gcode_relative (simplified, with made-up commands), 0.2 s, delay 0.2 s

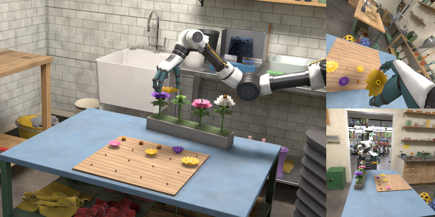R 596 -454 1157, 1 1 -100, 95 32 1, 86, tips 15 -4 124, 24 97 125, 6 97 125, -10 41 60, -21 40 54. Base. Camera 1245 1324 1702, -32 -89 -32, -95 32 6

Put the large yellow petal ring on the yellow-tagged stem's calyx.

G91 G1 X-37.3 Y-35.6 Z-5.6 A0.2 B0.0 C0.9 S71.4
